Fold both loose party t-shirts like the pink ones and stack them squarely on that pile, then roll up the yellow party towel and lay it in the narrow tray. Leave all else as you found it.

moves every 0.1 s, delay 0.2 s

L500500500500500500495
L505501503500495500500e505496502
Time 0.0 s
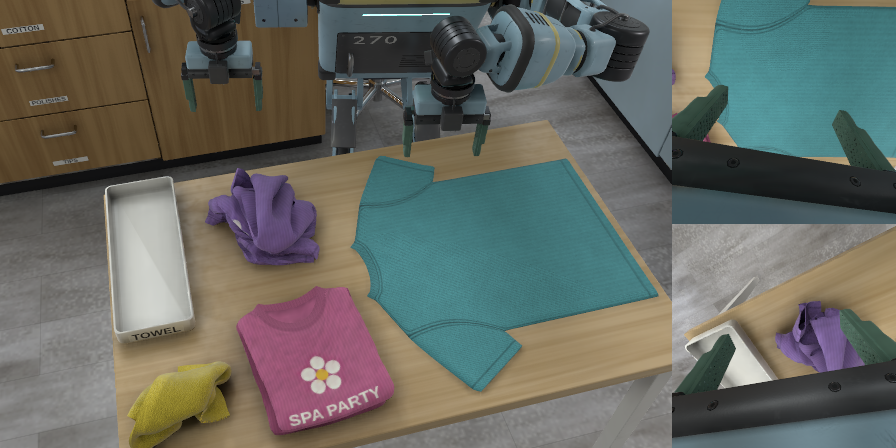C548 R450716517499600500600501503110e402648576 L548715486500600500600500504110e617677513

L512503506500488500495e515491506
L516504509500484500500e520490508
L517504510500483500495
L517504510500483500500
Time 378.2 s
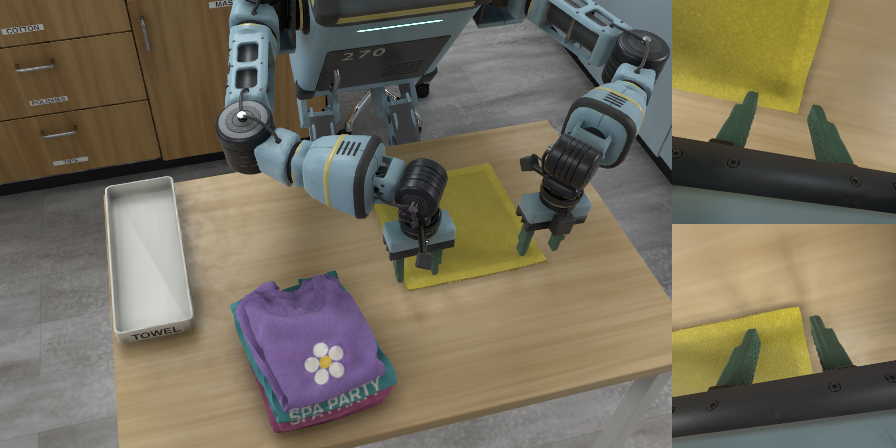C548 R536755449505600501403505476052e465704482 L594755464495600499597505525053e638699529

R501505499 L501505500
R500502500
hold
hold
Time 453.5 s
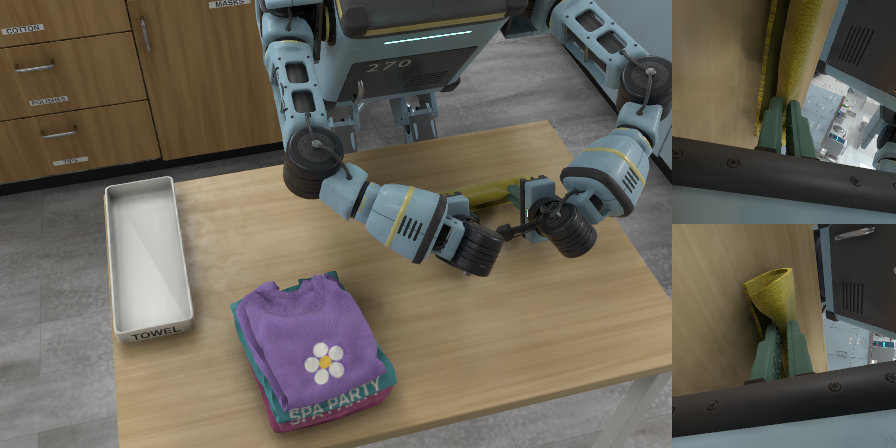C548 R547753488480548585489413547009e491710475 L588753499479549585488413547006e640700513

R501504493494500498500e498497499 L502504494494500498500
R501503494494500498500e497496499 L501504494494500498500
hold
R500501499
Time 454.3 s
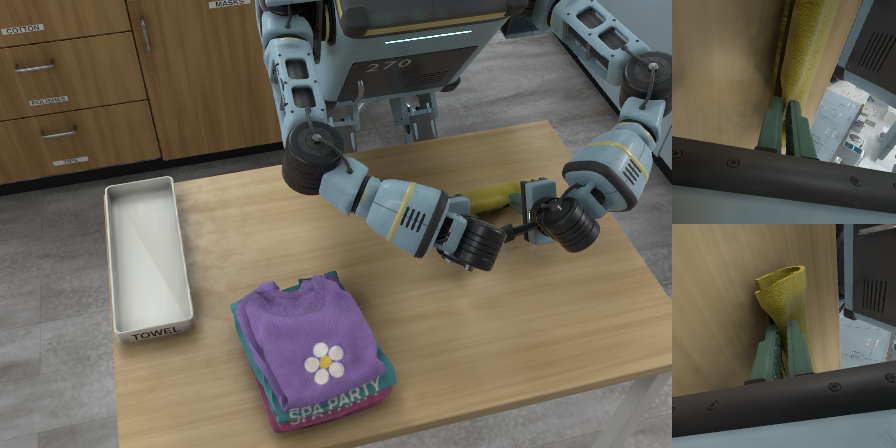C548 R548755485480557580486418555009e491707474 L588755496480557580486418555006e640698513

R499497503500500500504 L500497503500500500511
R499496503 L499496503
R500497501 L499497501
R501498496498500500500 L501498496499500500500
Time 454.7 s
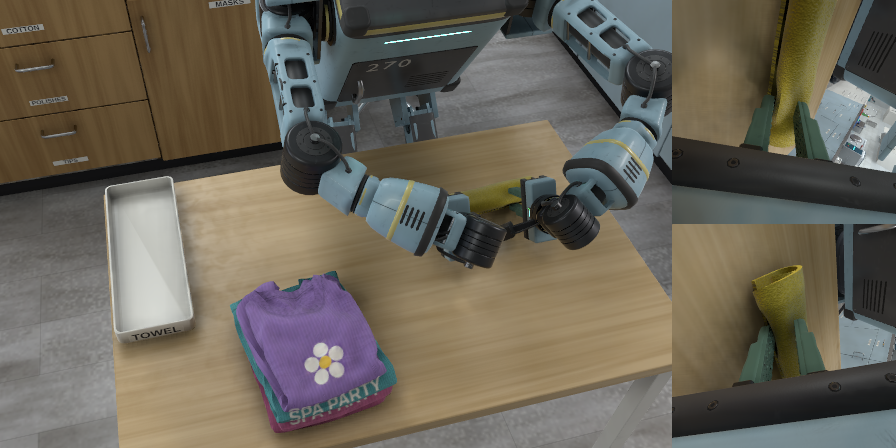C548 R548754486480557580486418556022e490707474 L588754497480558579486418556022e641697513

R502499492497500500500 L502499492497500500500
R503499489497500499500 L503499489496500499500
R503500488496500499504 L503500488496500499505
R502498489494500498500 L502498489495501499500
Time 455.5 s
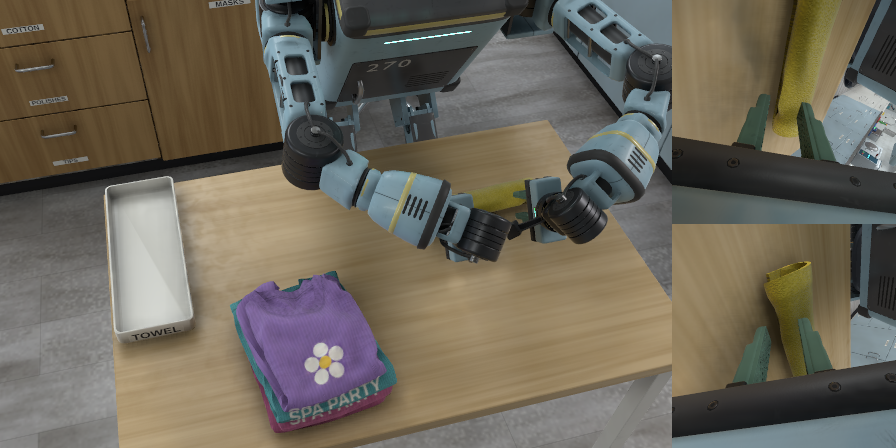C548 R550752479482567572484426565030e491703474 L590752490482567572484426565030e641694513

R499493499485500496506e483480496 L500493499485500496505
R499493502483500495500e480481497 L499493502483500496500
R499493504483500495505e482482498 L499493504483500496505
R499493505483500495500e483483499 L499493506483500496500
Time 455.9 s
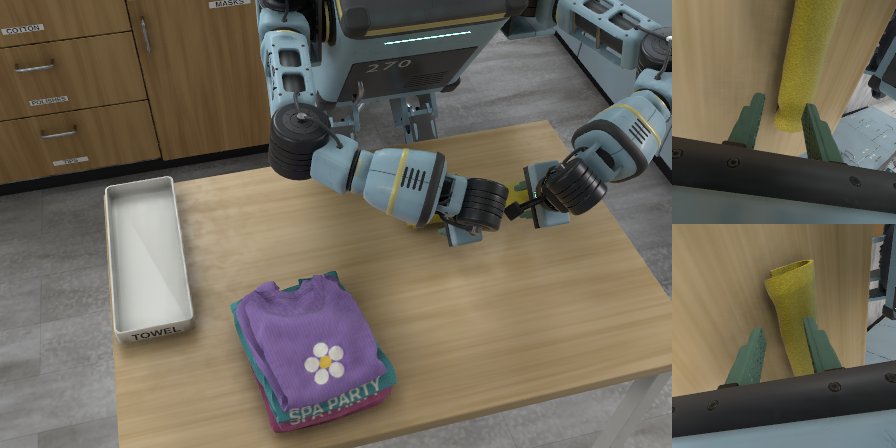C548 R550749478486581556481442579040e486696472 L590748490486581557481442579040e645688515

R498494506483500496505e484483500 L499494507483500496505
R498495507483500496500e485481501 L499495507483500496500
R499495507484500496500e489485501 L499495506484500496500
R499497504491500497500e493492501 L499497504490500498500e504488507
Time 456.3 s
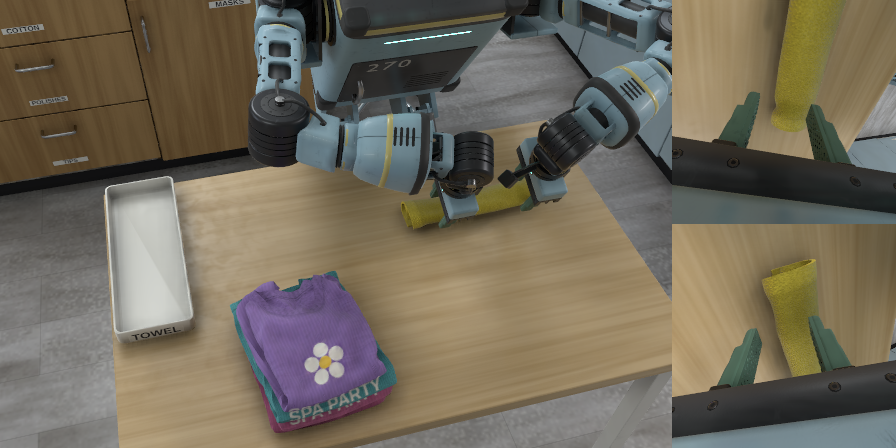C548 R549745481492595530477469592050e477686472 L589745492493595530478469592050e653678522

R500499501497500499500
R500500499
hold
R500500501500500500509 L500500501500500500510
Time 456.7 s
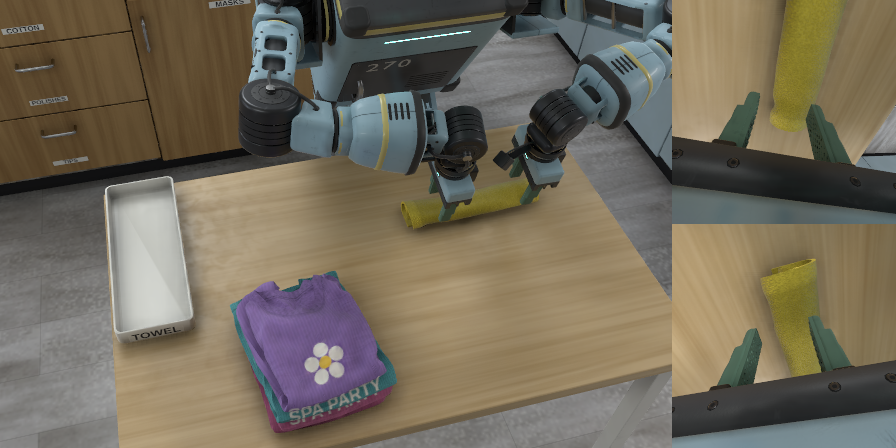C548 R549745482495598521476478595050e475684472 L589744493494598521477478595050e654674524

R499501504497500499500 L499501505497500499500
R498503508493500499517 L498503509493500498513
R497505511492500498500 L497505512492500498500
R497506511492500498510 L497506513492499498510
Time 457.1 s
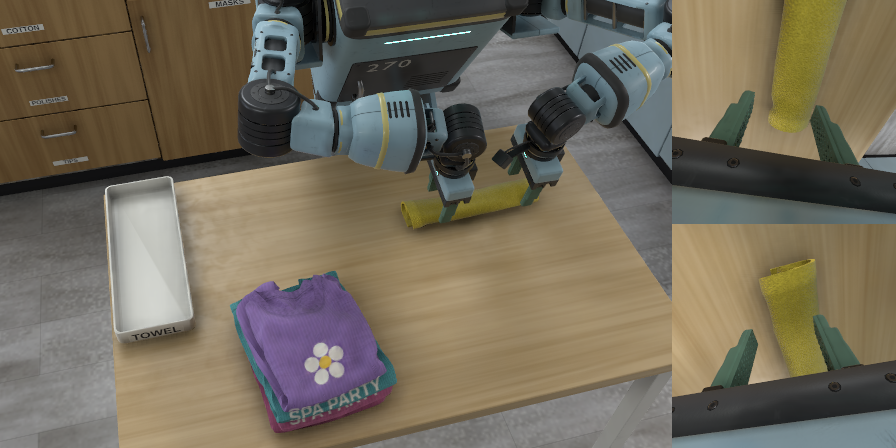C548 R549745483496598518476481595066e475684472 L589745495495598518477481595067e654674525

R497507508492500498500 L498507510492499498500
R498508506492500498500 L499508507492500498500
R499511504495500499500 L499511504495500499500
R500515502498500499500 L499515502497500499500
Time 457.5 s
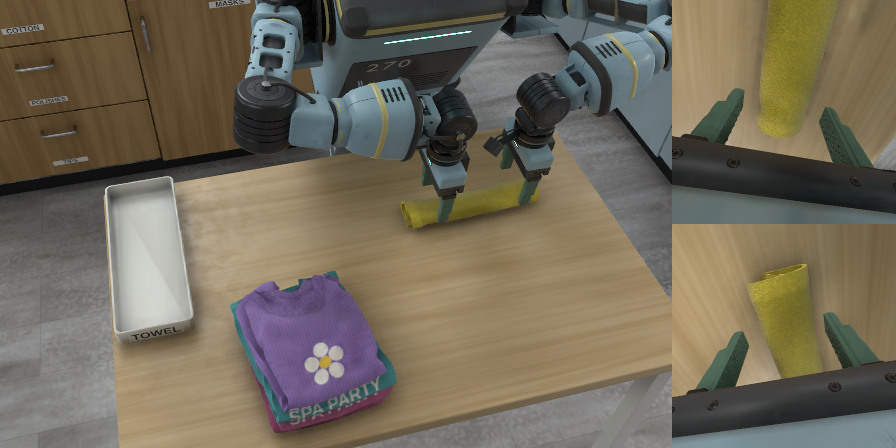C548 R547748487499600506476494597080e473682472 L588748499498600506476494597080e656673527

R500518501499500499500 L500519501
R500519501 L500519501499500500497
R500516501498500500500e502506499 L500516500498500500497
R500512500e503502500 L500512500e498503498
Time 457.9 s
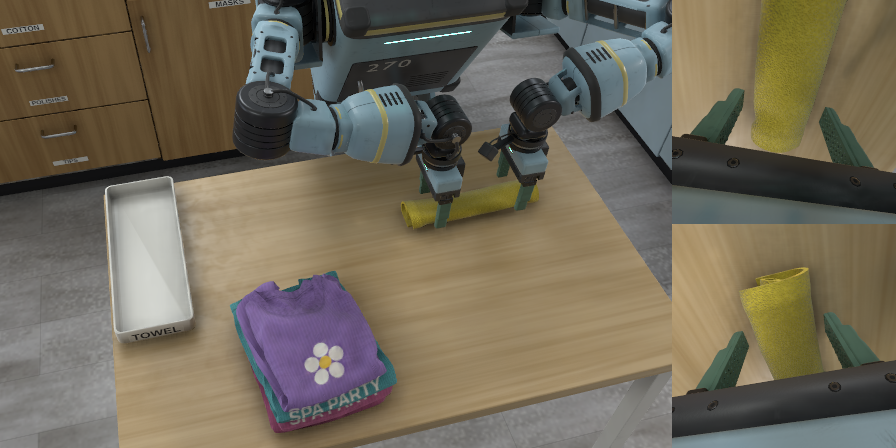C548 R547755488500600502476498597080e473685472 L587755500500600502476498597079e656675526

R500506500
L500501500
hold
R500500500500500500497 L500500500500500500497
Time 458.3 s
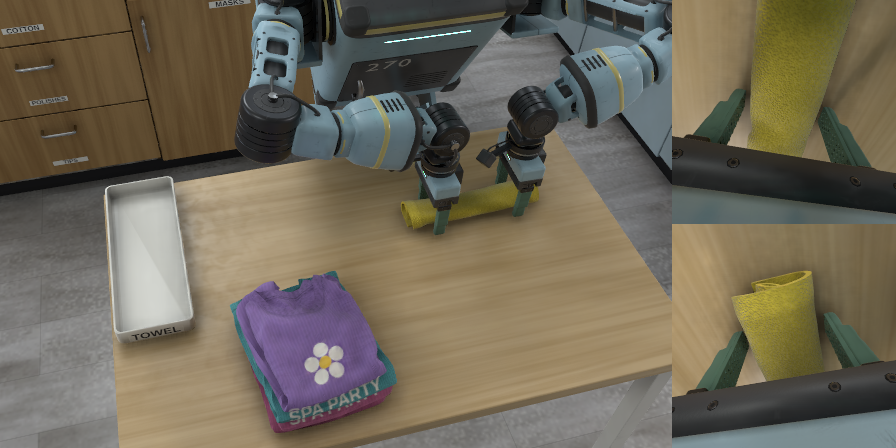C548 R547759488500600500476500597080e474687472 L587759500500600500476500597077e656677525

hold
R500500500500500500497 L500500500500500500497
hold
R500500500500500500497 L500500500500500500497
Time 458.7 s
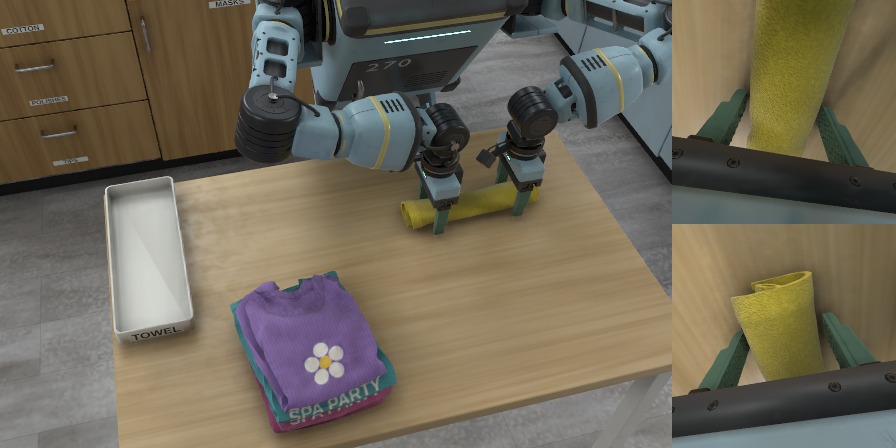C548 R547759488500600500476500597074e474687472 L587759501500600500476500597071e656677525

hold
R500500500500500500497 L500500500500500500497
hold
R500500500500500500497 L500500500500500500497
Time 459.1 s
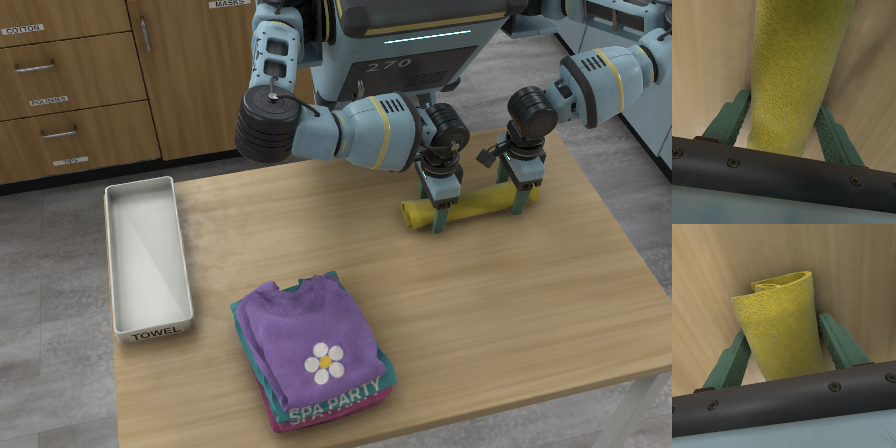C548 R547759489500600500476500597068e474687472 L587759501500600500476500597065e656677525

hold
R500500500500500500497
hold
hold
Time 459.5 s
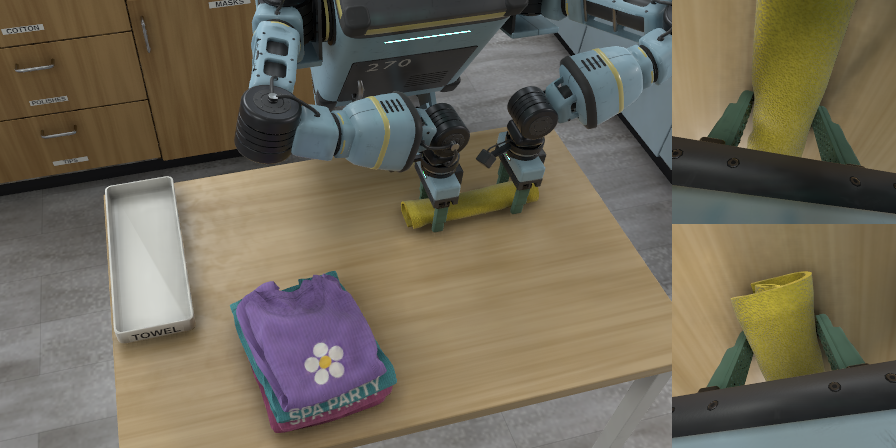C548 R547759489500600500476500597062e474687472 L587759501500600500476500597062e656677525

hold
R500500500500500500497 L500500500500500500497
hold
R500500500500500500497 L500500500500500500497
hold
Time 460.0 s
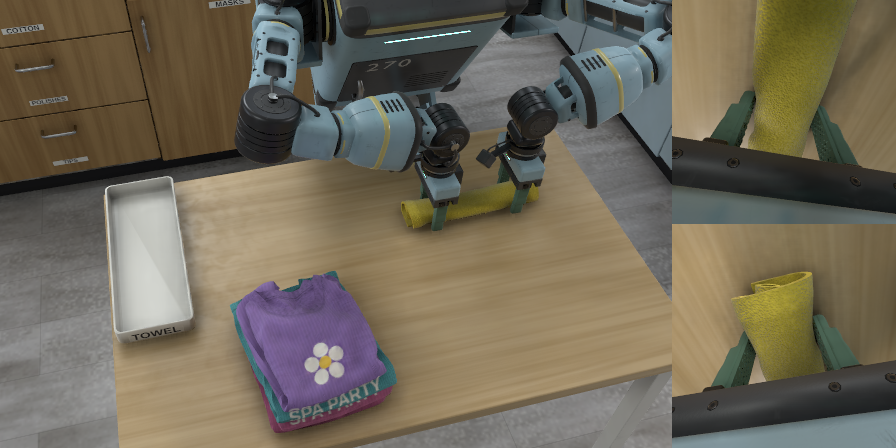C548 R547759489500600500476500597059e474687472 L587759501500600500476500597059e656677525

R500500500500500500497 L500500500500500500497
hold
R500500500500500500497 L500500500500500500497
hold
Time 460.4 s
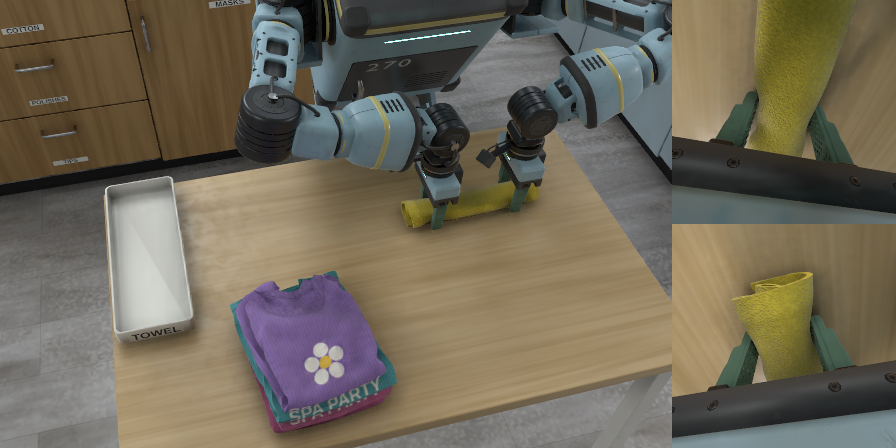C548 R547759489500600500476500597053e474687472 L587759501500600500476500597053e656677525

R500500500500500500497 L500500500500500500497
hold
R500500499500500500497 L500500500500500500497
hold
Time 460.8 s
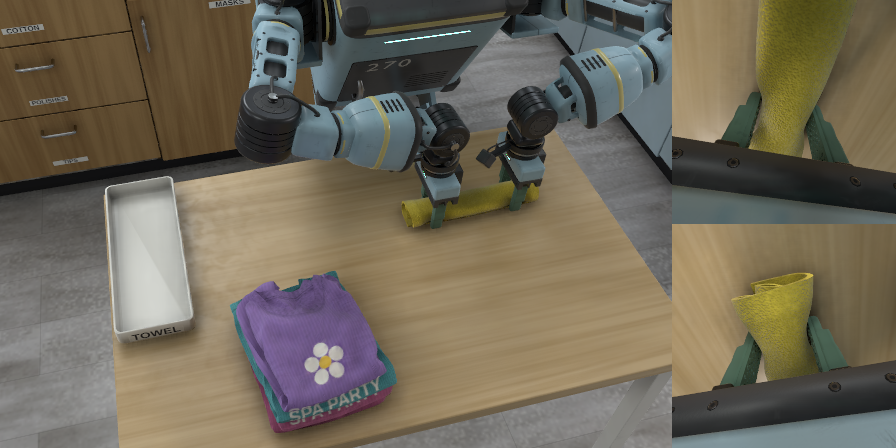C548 R547759489500600500476500597047e474687472 L587759501500600500476500597047e656677525

R500500500
R500500500500500500497 L500500500500500500497
hold
R500500500500500500497 L500500500500500500497
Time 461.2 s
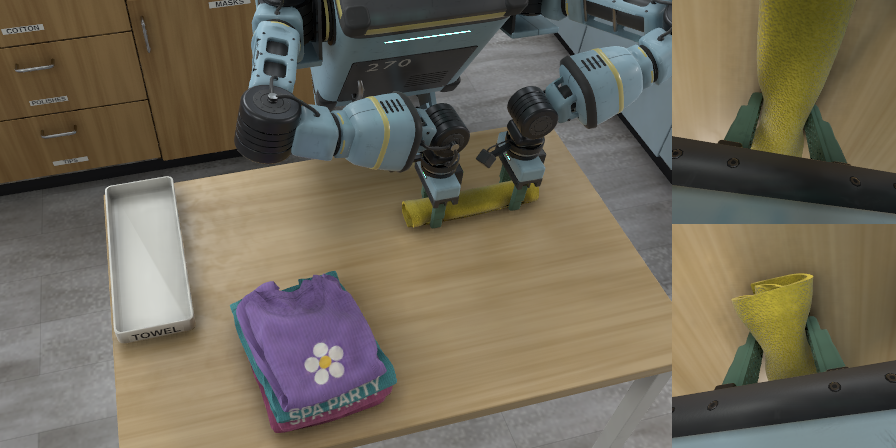C548 R547759488500600500476500597041e474687472 L587759501500600500476500597041e656677525

hold
hold
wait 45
R500500500500500500497 L500500500500500500497
hold
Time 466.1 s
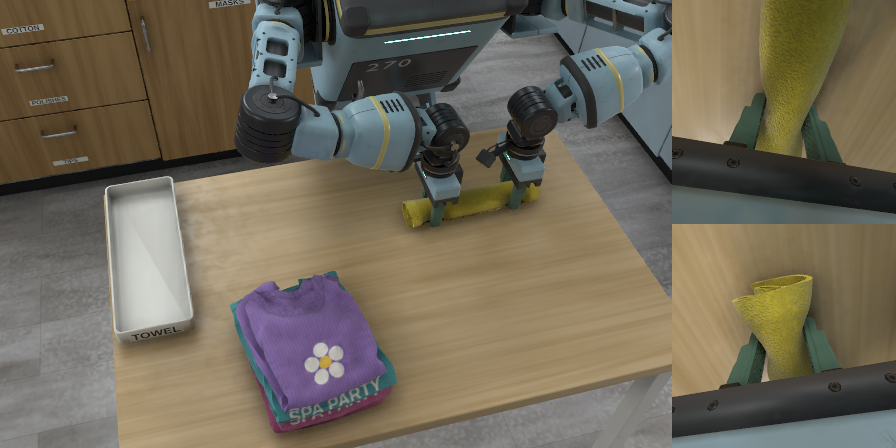C548 R547759488500600500476500597038e474687472 L587759501500600500476500597038e656677525

R500500500500500500497 L500500500500500500497
hold
R500500500500500500497 L500500500500500500497
hold
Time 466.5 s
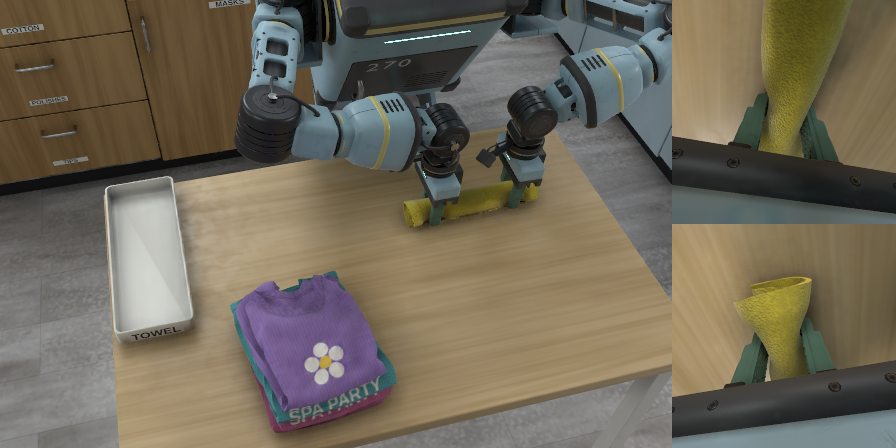C548 R547759488500600500476500597033e474687472 L587759501500600500476500597034e656677525

L500501500500500500497
hold
hold
hold
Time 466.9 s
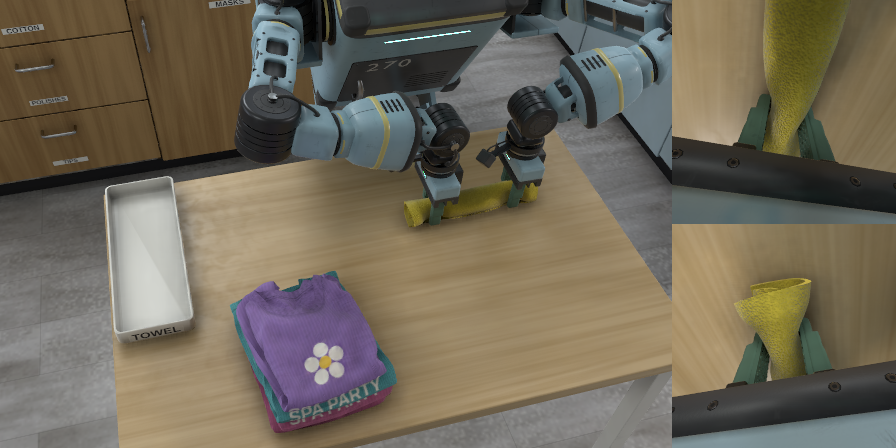C548 R547759488500600500476500597030e474687472 L587759501500600500476500597029e656677525

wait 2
R500500500500500500497 L500500500500500500497
hold
R500500500500500500497
hold
R500500500500500500497 L500500500500500500497
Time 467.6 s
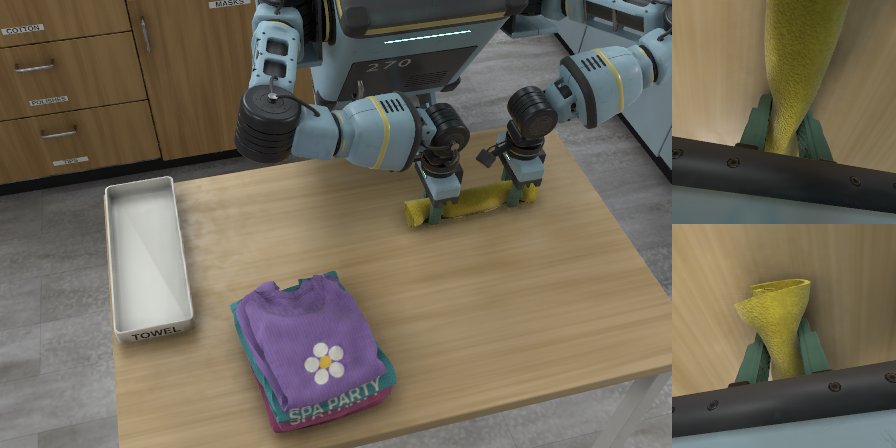C548 R547759488500600500476500597025e474687472 L587759501500600500476500597027e656677525

hold
L500500500500500500497
hold
R500499500 L501499499
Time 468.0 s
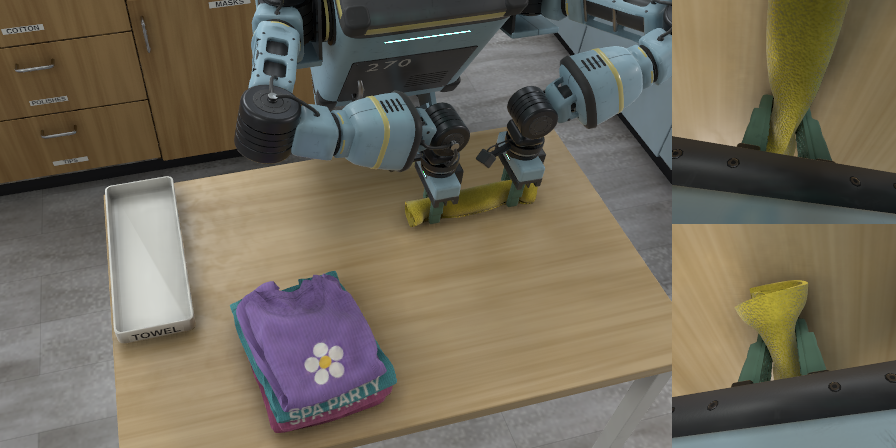C548 R547759488500600500476500597023e474687472 L587759501500600500476500597023e656677525

L501498499
hold
hold
L500500500
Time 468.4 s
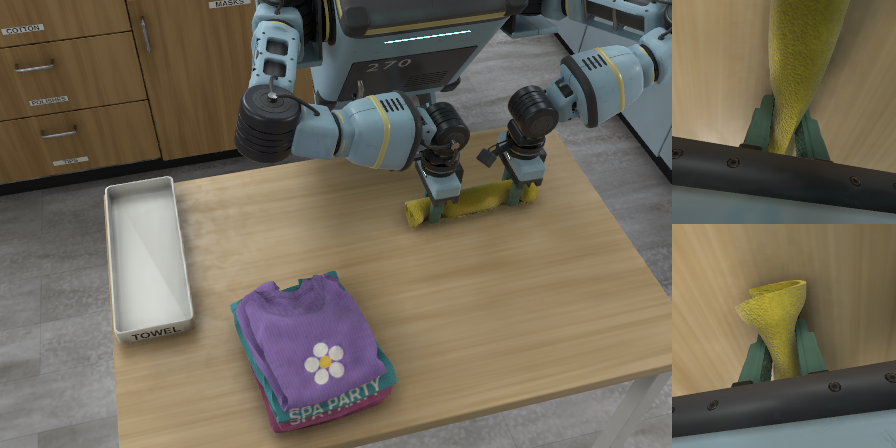C548 R547759489500600500476500597023e474687472 L587758500500600500476500597022e656677525

hold
R500495500 L500495500
R500488499 L500489499
R500483499 L500484499
R501481499 L500481499
R501481498 L500481499
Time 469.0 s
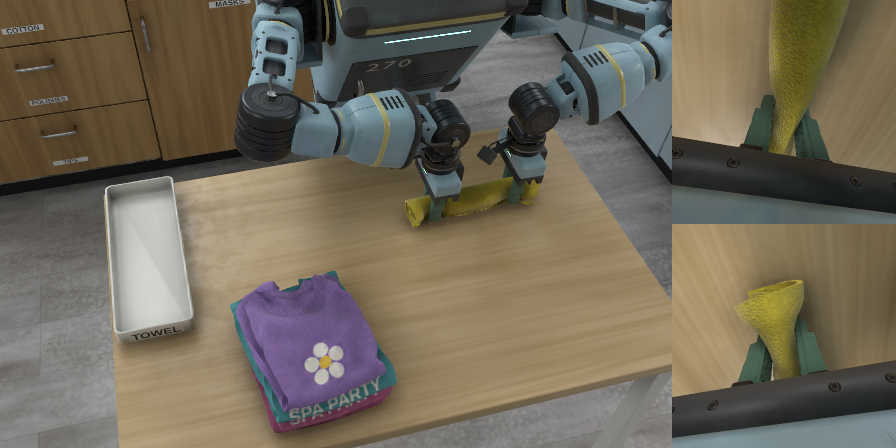C548 R547756488500600500476500597023e474685472 L587756500500600500476500597022e656676526

R500483499 L501484500
R500489499 L500490500
hold
hold
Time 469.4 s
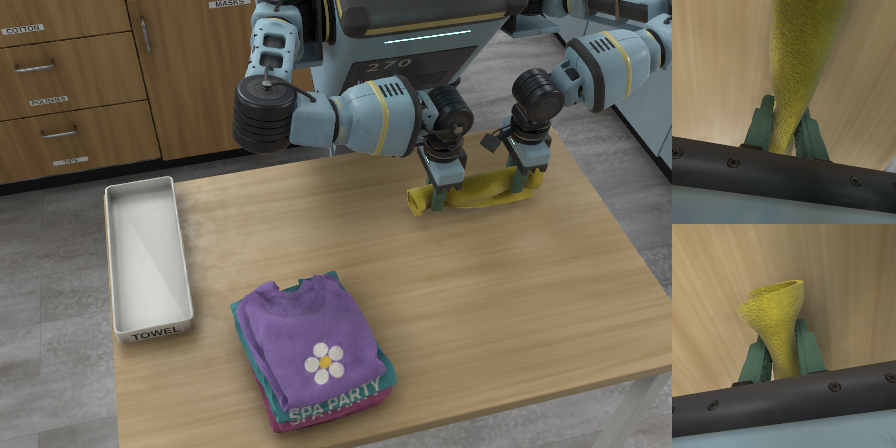C548 R548748488500600500476500597023e473682473 L588748500500600500476500597022e657672528

hold
hold
R500491501500504500500 L502491496500504499500
R501482502500508500500 L503481491500508500500
R501478502500510500500e501484503 L503478488500510500500e500488504
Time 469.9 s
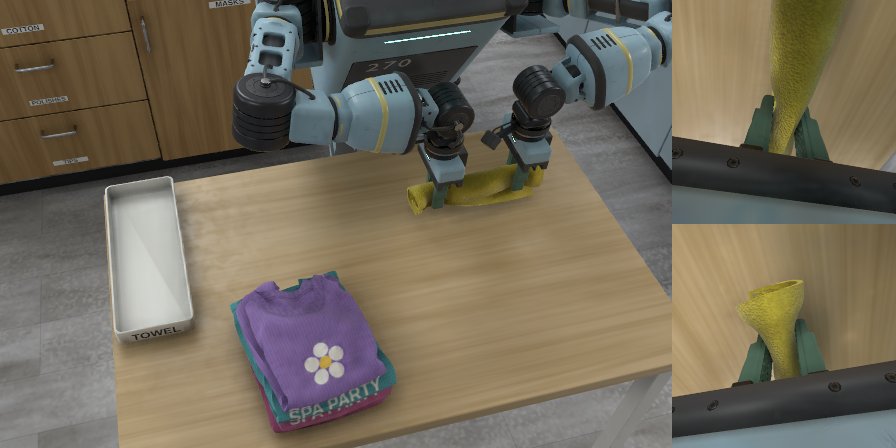C548 R548747488500600500476500597023e473681473 L587747500500600500476500597022e657672528

R501480503500511501500 L504480486500511500500
R502481503500512500500 L504481484500512500500
R503482503500513500500 L505482483500513500500
R503483503500515500500 L504484482500515500500
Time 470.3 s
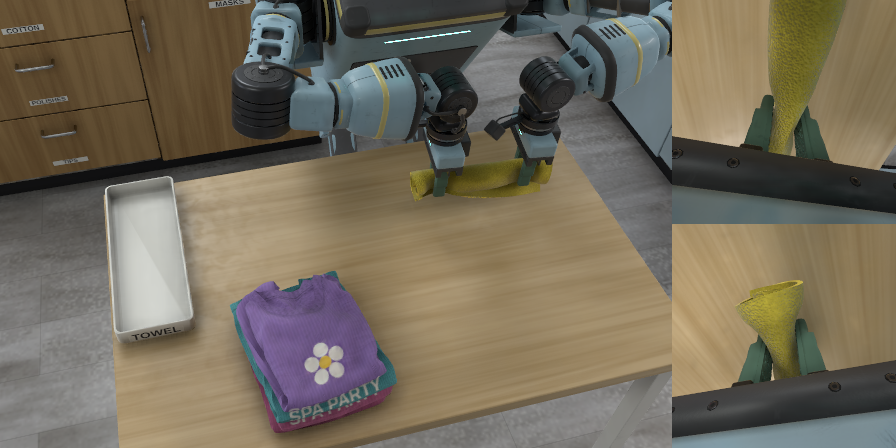C548 R548739489500600500490500599023e473675474 L589739495500600500490500599022e656668529

R504485504500515500500 L503485481500515500500
R504486504500516500500 L503486480500516500500
R505487503500516500500 L502487480500516500500
R507489504500516500500 L501489480500516500500
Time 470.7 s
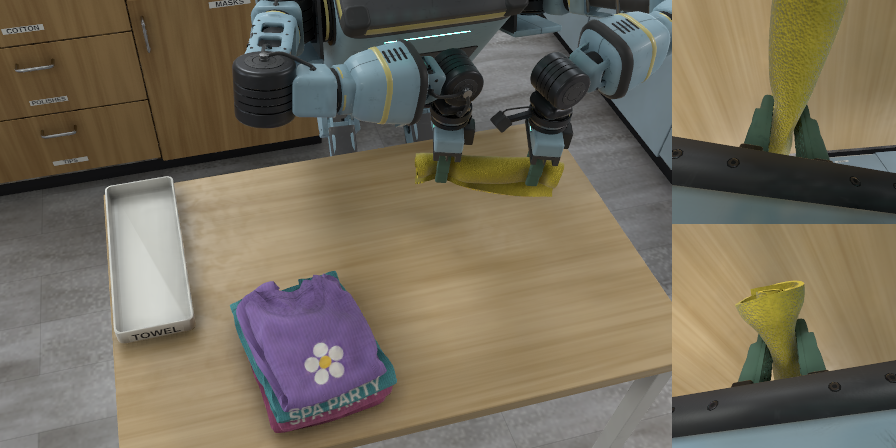C548 R549731490500600500511500599023e474671474 L591731487500600500511500599022e655667528

R508490504500516500500e508488503 L501490480499516500500e492496495
R508491503500516500500e508487504 L500490481499516500500
R508492503501516500500 L500491482500516500500
R508493502501515500500 L499493483500515500500
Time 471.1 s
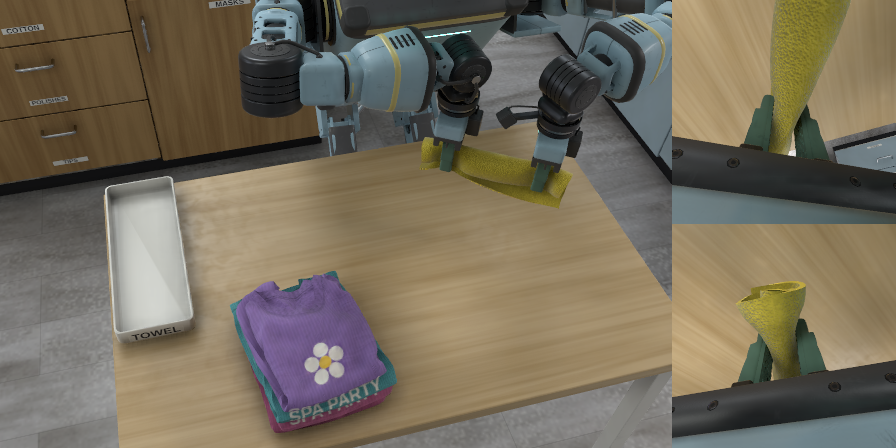C548 R552726492500600500535500594023e477667476 L592726479500600500535500594022e652666526

R508494501500514500500 L498495483499514500500
R508495502500512500500 L498495485499513500500
R508496502500511500500 L498496487500512500500
R507497501500510500500 L498498489500510500500
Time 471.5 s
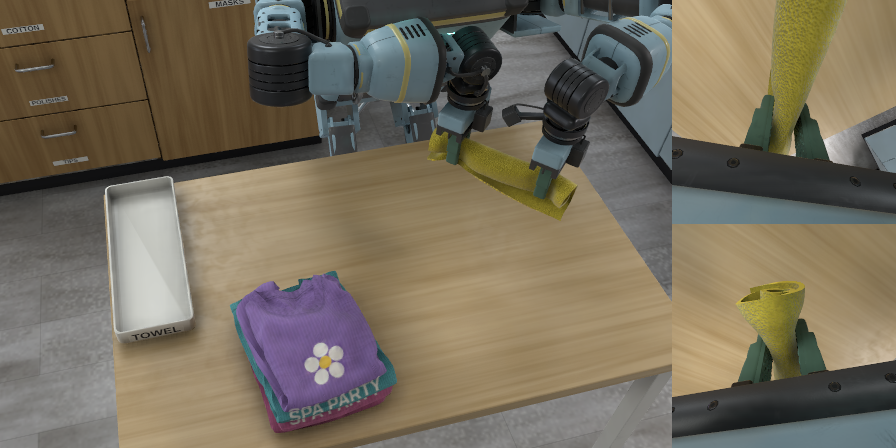C548 R556723493500600500555500583023e480663477 L591723471500600500555500583022e649667522

R506499501500509500500 L498499491500508499500
L499499495
hold
hold
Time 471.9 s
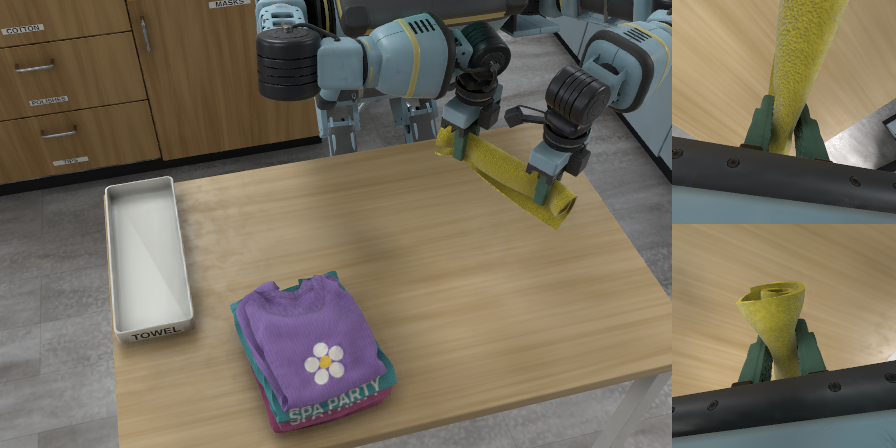C548 R559722493500600500568500574023e484662478 L590722466500600500568500574022e645667520

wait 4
L500500500500501500500
hold
B500498498
B501495496
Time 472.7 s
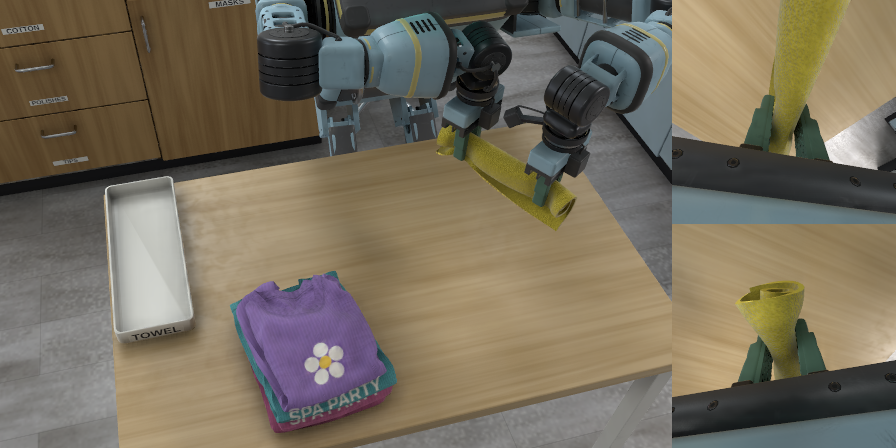C548 R559722493500600500568500573023e484662478 L590722466500600500569500573022e645667520

B502491493
B502488490
B503485487
B503482484
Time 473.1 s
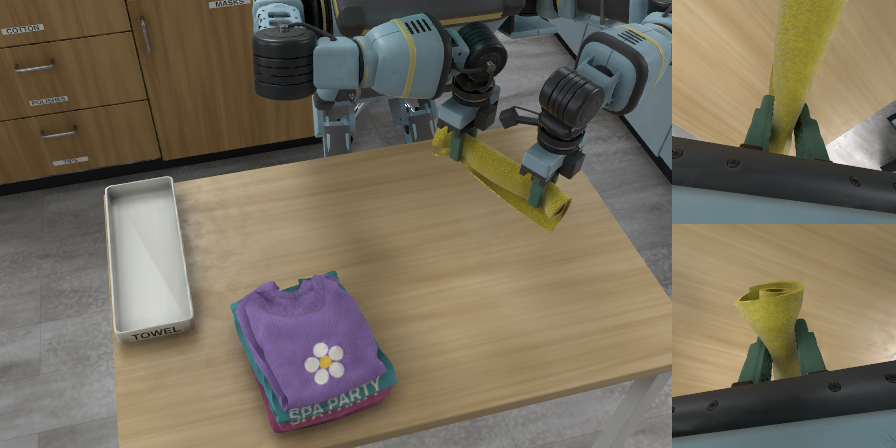C548 R555722492500600500569500572023e478662477 L586722464500600500570500572022e640667516

B504478482
B504475480
B505473478
B505471475
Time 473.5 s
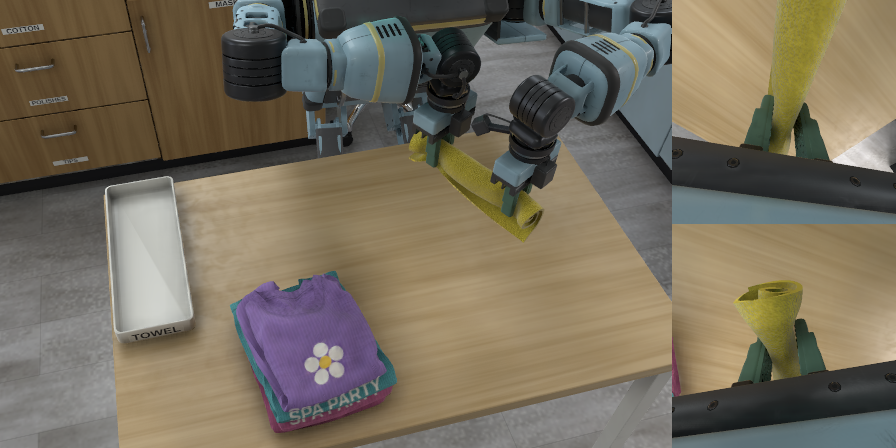C548 R545722488500600500572500569023e468662477 L574722459500600500573500569022e632667509

B505469474
B506467472
B506465471
B506464469
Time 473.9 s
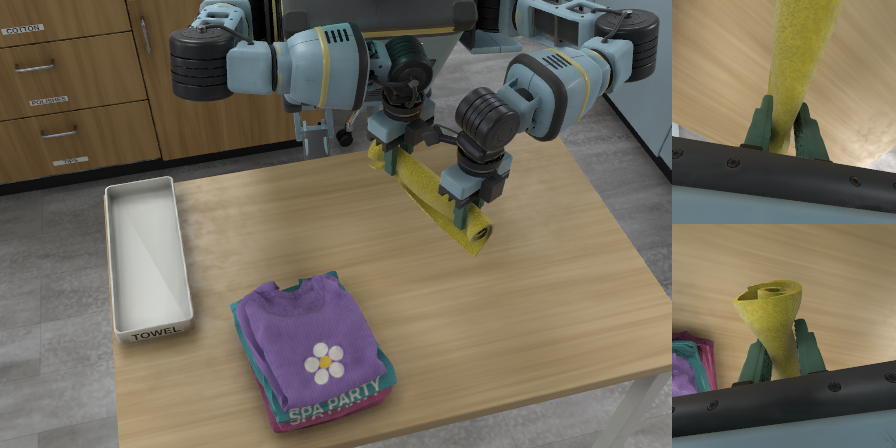C548 R525722483500600500577500564023e448662477 L552722451500600500578500563022e614667498

B506462468
B506461468
B506461468
B507461467
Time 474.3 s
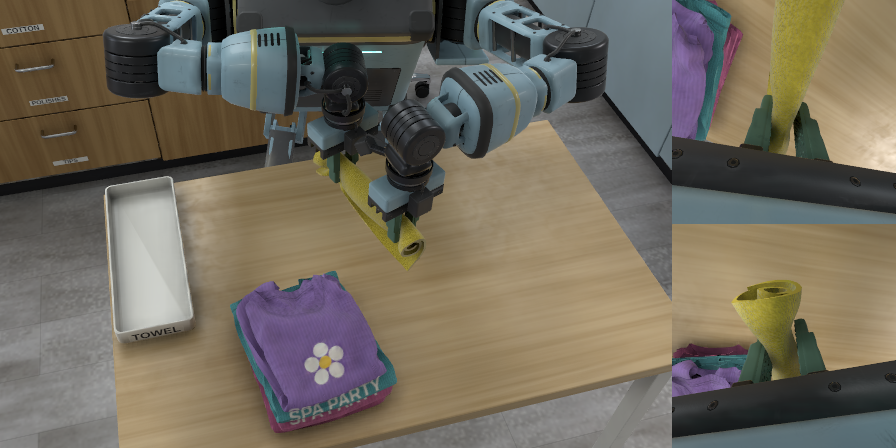C548 R497722477500600500583500555023e417662480 L521722443500600500584500555022e583667481

B507461467
B506462468
B506462468
B506463469
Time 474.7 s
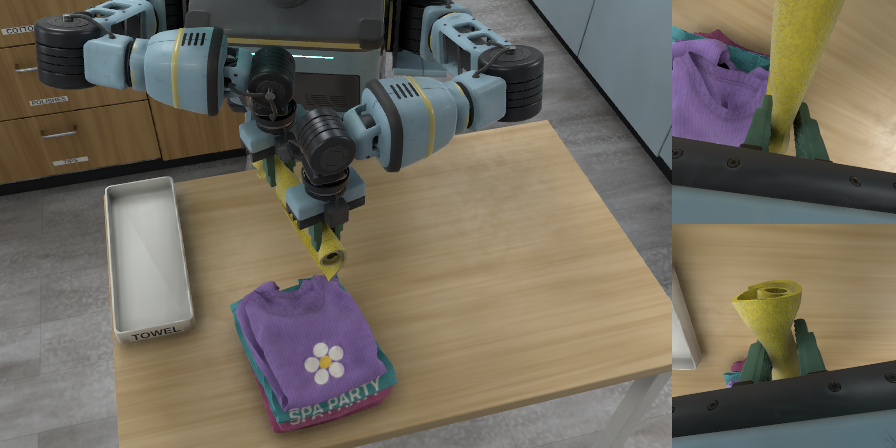C548 R473722475500600500588500548023e397662484 L494722439501600500588499547022e563667473

B506464470
B506466471
B505468473
B505470475
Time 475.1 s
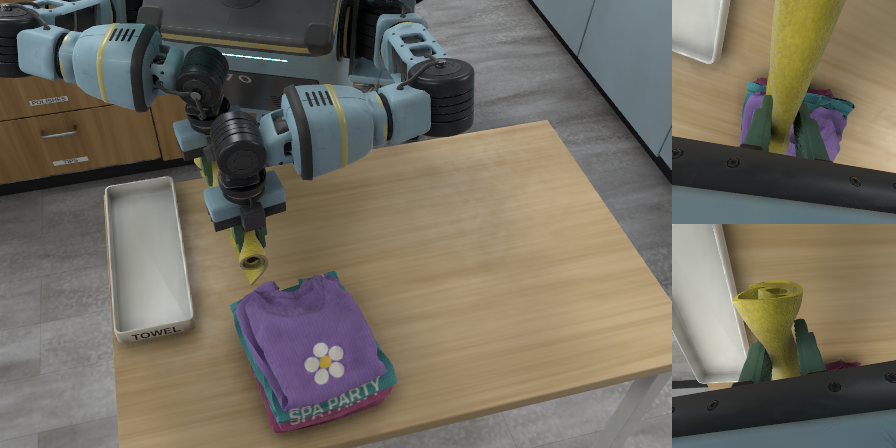C548 R448722475501600500592499539023e372662492 L465722438501600500592499538022e537667464

B505472477
B505474478
B504477481
B503480483
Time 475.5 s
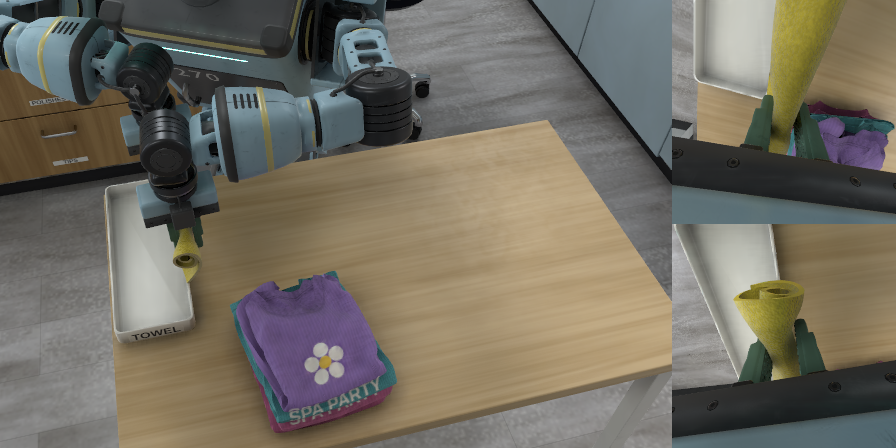C548 R426722477501600500595499532023e353662499 L440722438501600500595499531022e514667459

B503484486
B502487489
B502490492
B501493494
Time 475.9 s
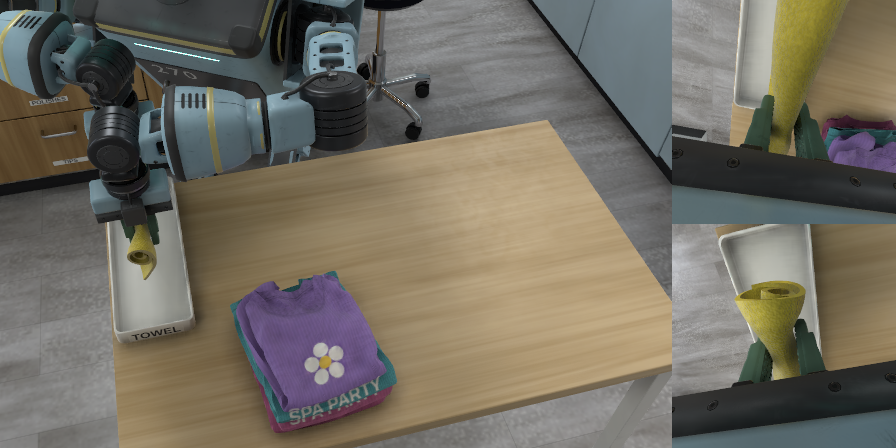C548 R412722480501600500596499527023e340662505 L424722440501600500597499526022e499667457

B501497497
hold
hold
hold
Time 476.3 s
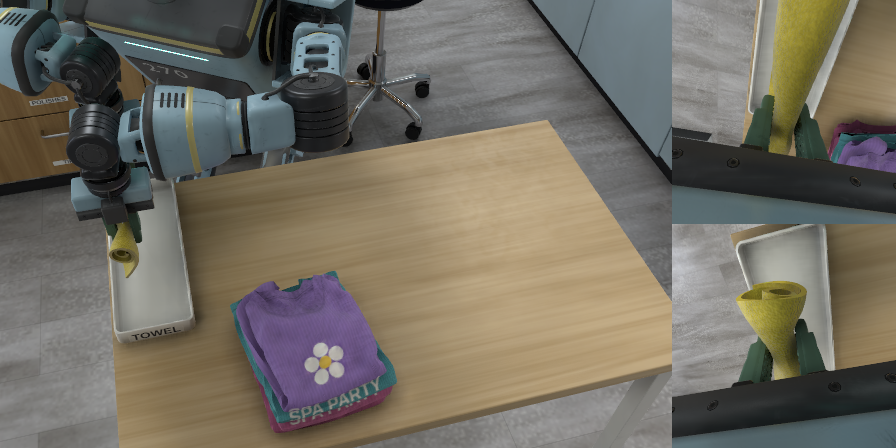C548 R407722481501600500597499525023e335662508 L418722441501600500597499524022e494667456

hold
hold
hold
R500502500 L500502500
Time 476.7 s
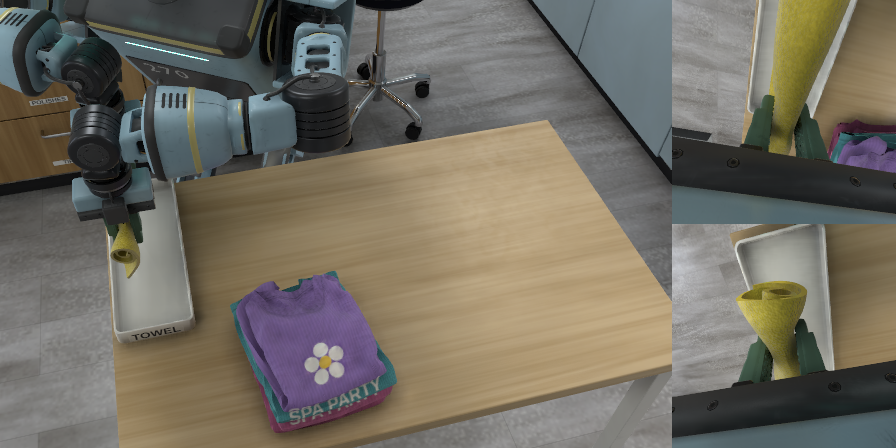C548 R408722480500600500597500525023e335662508 L419722440501600500597500524022e494667456

R498510500 L498510500
R497520500 L497520500
R497526500 L497527500
R497528501 L497529501
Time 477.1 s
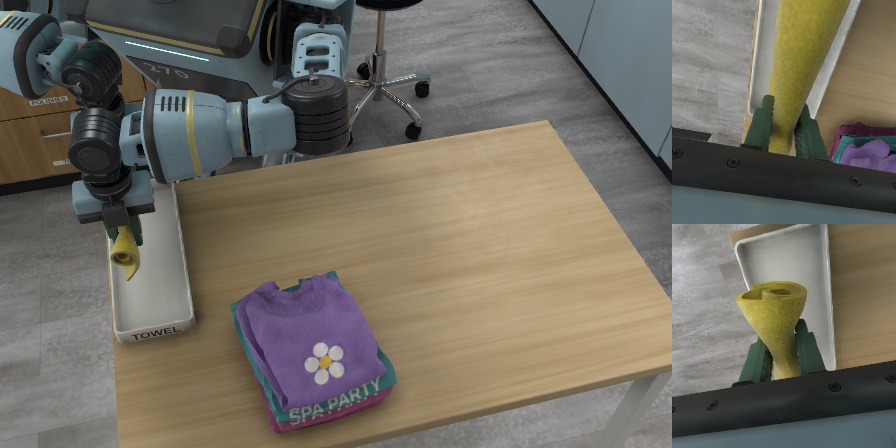C548 R407725480500600500597500525023e335663507 L418725440500600500597500524022e494668456

R497528501 L497528501
R498527501e499511497 L497527501
R498525501 L498526501
R499523501 L499524501500500501500
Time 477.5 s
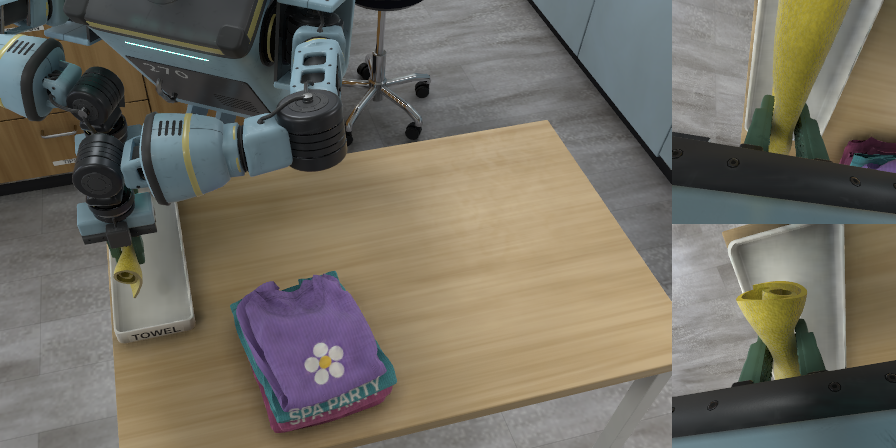C548 R406738481500600500597500525023e334670505 L417738441501600500597499524022e492676454

R501520500500501500500 L501520501
R502517501 L502517500e500504499
R503515501 L504515500e501503500
R504514501 L504513501
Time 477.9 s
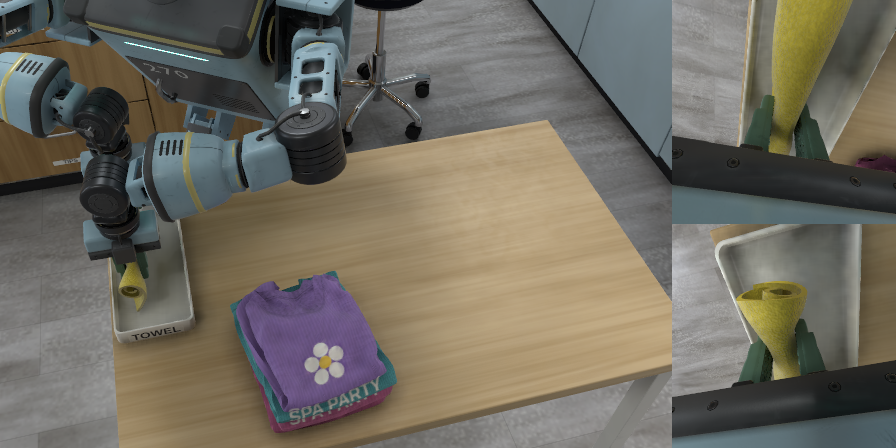C548 R406747481500600500597500524023e334674504 L417747441500600500597500524022e492680453

R505512501 L505512501
R506511501 L505512501
R506510501 L506510502
R505510502 L506509502
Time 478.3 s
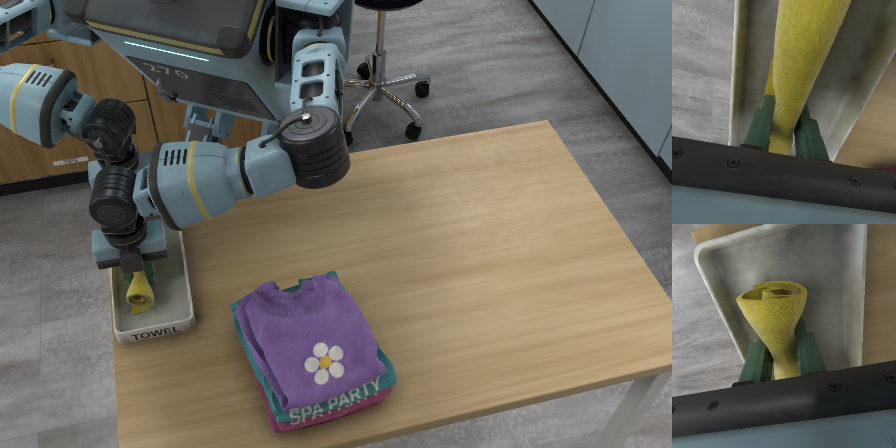C548 R408753481500600500597500524023e336678502 L419753441500600500597500524022e493682453

R504508502 L505507501
R504506501 L504507501
R504504501 L503506501
R503504501 L503505501
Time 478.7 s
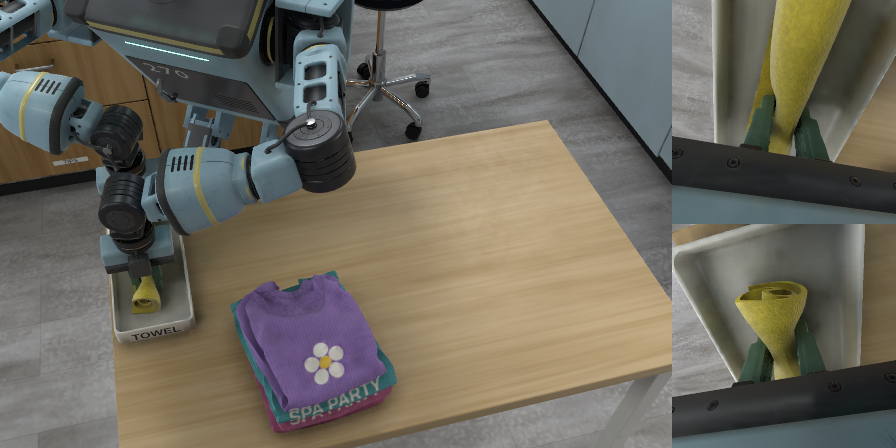C548 R410756482500600500597500524023e338680501 L421756442500600500597500524022e495684453

hold
hold
hold
R500498500 L501500500
R499496500500500500509 L501498500500500499510
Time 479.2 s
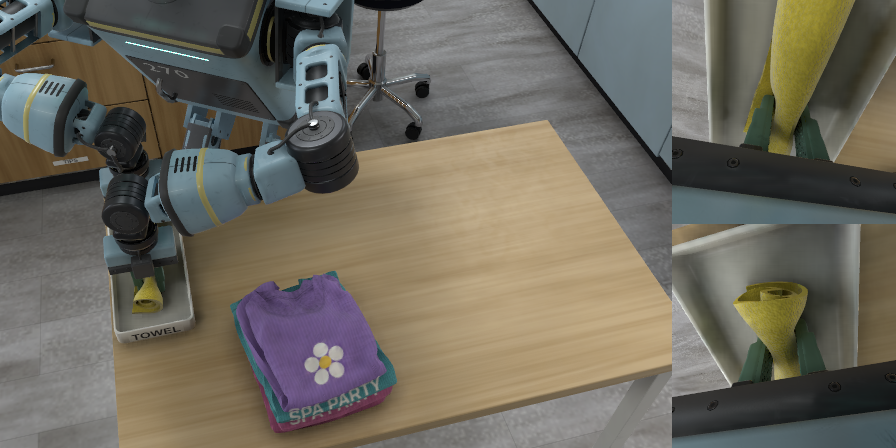C548 R411757482500600500597500524023e339681501 L421757442499600500597501524022e496684453

R499497500e499495501 L500498500
R500498500 L500499500
hold
R500500500500500500509 L500499500500500500509
